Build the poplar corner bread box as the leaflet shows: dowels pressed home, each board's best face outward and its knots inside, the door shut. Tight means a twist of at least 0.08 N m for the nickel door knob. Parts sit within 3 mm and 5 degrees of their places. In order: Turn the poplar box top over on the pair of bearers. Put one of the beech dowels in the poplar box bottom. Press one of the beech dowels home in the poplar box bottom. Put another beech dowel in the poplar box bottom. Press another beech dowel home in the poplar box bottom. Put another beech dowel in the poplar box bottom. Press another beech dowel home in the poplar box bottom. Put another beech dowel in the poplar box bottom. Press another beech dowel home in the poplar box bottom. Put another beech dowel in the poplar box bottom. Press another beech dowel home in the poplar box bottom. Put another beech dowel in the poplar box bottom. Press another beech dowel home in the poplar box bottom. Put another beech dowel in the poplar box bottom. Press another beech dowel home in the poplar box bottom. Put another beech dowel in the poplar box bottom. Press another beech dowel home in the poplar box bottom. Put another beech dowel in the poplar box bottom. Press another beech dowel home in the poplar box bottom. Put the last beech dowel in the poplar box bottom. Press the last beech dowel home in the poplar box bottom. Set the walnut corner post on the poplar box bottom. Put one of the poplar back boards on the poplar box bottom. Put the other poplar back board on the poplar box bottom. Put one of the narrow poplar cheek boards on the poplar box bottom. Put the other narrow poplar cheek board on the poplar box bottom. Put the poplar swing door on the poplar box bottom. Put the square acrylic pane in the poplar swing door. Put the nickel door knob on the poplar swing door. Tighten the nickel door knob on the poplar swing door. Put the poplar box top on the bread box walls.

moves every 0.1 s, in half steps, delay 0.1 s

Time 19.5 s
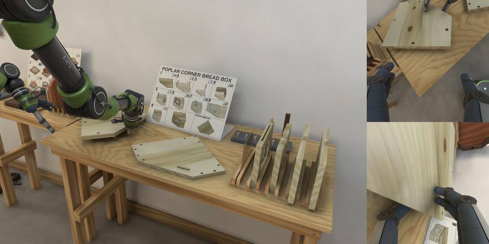C525 R435657581467551579480414547025t500478645i512520647m488520647e429585466 L363636545547577542533529410126t500575645i512426647m488426647e313593453

Rt500512497i500495498m500495498
Rt500518494i500490496m500490496
Rt500517494i500488496m500488496
Ri500487495m500487495
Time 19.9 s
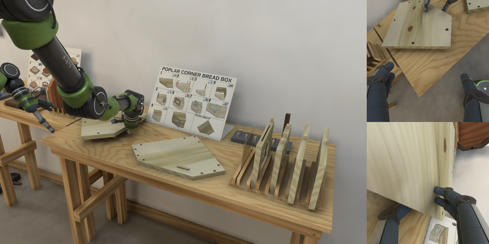C525 R435657581467551579480414547020t500482645i512519647m488519647e429585466 L363636545547577542533529410126t500575645i512426647m488426647e313593453

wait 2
R496488499499498496500
R494476500499498492500
R489454504502498482500
R483434506504498475500
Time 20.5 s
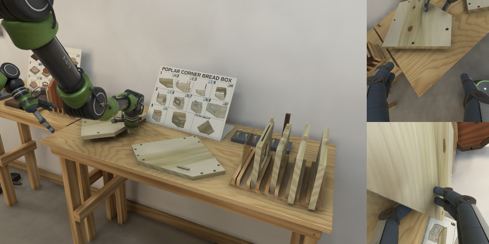C525 R435656581467551579479414546019t500482645i512518646m488519646e429586465 L363636545547577542533529410126t500575645i512426647m488426647e313593453

R475418508506496473500
R472408511507496470500
R468404513508494472500
R467402515508494472500i500492497m500491497
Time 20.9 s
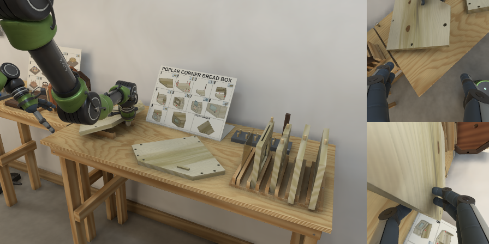C525 R433646582472553580467417544016t500482645i512516645m488516645e425588461 L363636545547577542533529410126t500575645i512426647m488426647e313593453

R463404515506494475500
R460406518507494477500
R456410519505492477500m500494498
R453414522505490477500
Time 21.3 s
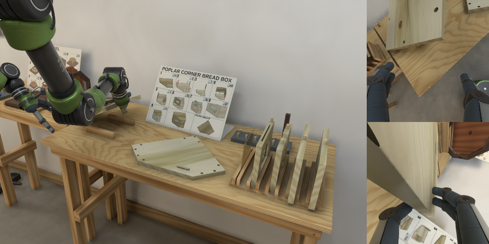C525 R427631585477554581454421540015t500483644i512516645m488514645e421589461 L363636546547577542533529410126t500575645i512426647m488426647e313593453

R455422522504490480500
R458432518504492482500
R467446513504494486500
R477462508503496491500
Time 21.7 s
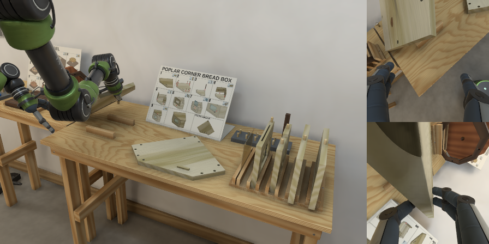C525 R420620589479555581443426536014t500484644i512515645m488515645e417587464 L363636546547577542533529410126t500575645i512426647m488426647e313593453

R486474503
hold
hold
hold
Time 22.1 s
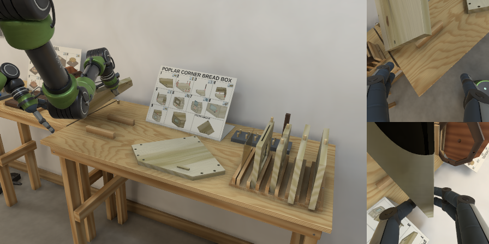C525 R417615591480555581439428534014t500484644i512515645m488515645e416586466 L363636546547577542533529410126t500575645i512426647m488426647e313593453

hold
hold
R492486501499500496500t500521489i500485494m500485494
R485472505495500491500t500531481i500476489m500477489
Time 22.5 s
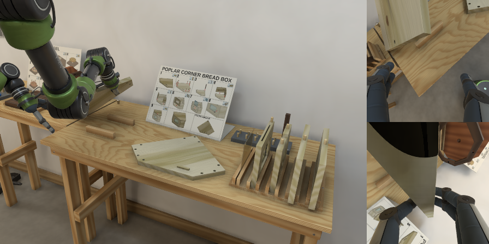C525 R417615591480555581439428534014t500484644i512515645m488515645e416586466 L363636545547577542533529410126t500575645i512426647m488426647e313593453

R469448515492500484500t500531480m500476488
R456426519488500477500t500531481i500475488m500475488
R451404523483500468500i500474488
R450392521478500461500t500530482
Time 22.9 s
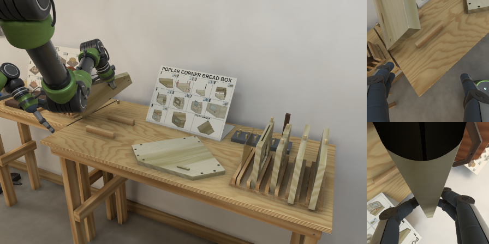C525 R413608593485560578433436537012t500486643i512515645m488515645e414583470 L363636546547577542533529410126t500575645i512426647m488426647e313593453

R460388518476500453500m500474487
R472390510471500446500
R486402503470500443500
R497416499469498441500t500527485i500472486m500471485
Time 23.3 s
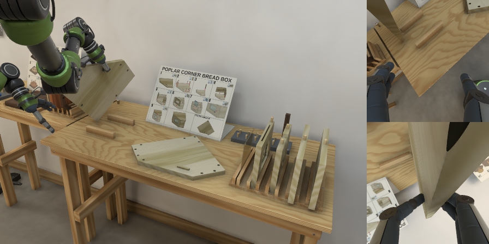C525 R408592597502573569420461545012t500488642i512516646m488517647e406572482 L363636546547577542533529410126t500575645i512426647m488426647e313593453

R506438494473488444500
R512456492478478453500
R518470492486462465500
R522482490492448477500
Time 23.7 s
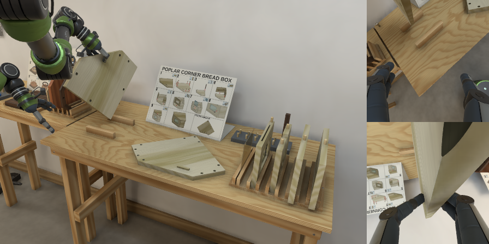C525 R409584596520579558410492542012t500487642i512516646m488516646e399563489 L363636546547577542533529410126t500575645i512426647m488426647e313593453

R527488491498436488500i500471485
R528492490500428494500
R529492492501424497500
R527492493501422497500
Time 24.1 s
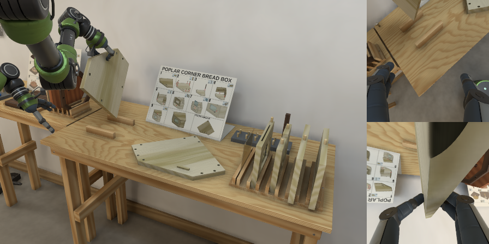C525 R412583596505579561400499509012t500487642i512516646m488516646e403570485 L363636545547577542533529410126t500575645i512426647m488426647e313593453

R528492495502422499500
R526492495502422499500
R526492495504422499500
R526492495504424499500
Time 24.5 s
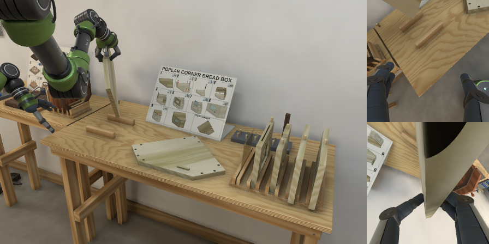C525 R416583596479580557406499467012t500487642i512516646m488516646e412575480 L363636546547577542533529410126t500575645i512426647m488426647e313593453

R526494495508432493500
R524494496515440487500
R520500496523456475500t500527486m500472485
R515504495534470463500
